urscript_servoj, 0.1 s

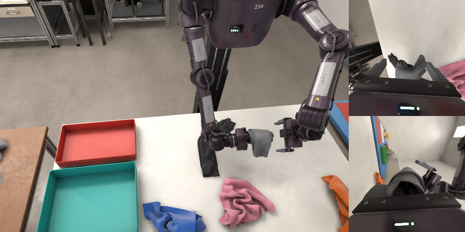R joints 34 -4 -97 8 77 70 -170, 488 71 1004, 11 97 22, -17 -20 96, 8. L joints 90 7 -124 48 -81 41 29, 513 124 1034, -42 -6 -90, 90 -15 -41, 110. Torso joints 916. Base. Camera 985 -427 1873, -60 10 -79, 13 99 3
servoj([0.5969, -0.0744, -1.6976, 0.1343, 1.3437, 1.2208, -2.9720]) # right
rq_move(236) # right
servoj([1.5673, 0.1137, -2.1675, 0.8414, -1.4222, 0.7225, 0.5147]) # left
rq_move(0) # left
set_torso([0.916])
set_base([0.000, 0.000, 0.0000])

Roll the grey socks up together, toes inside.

servoj([0.5973, -0.0749, -1.6994, 0.1329, 1.3433, 1.2201, -2.9736]) # right
rq_move(238) # right
servoj([1.5668, 0.0438, -2.2453, 0.8222, -1.3704, 0.7895, 0.5771]) # left
set_base([0.000, 0.000, -0.0001])
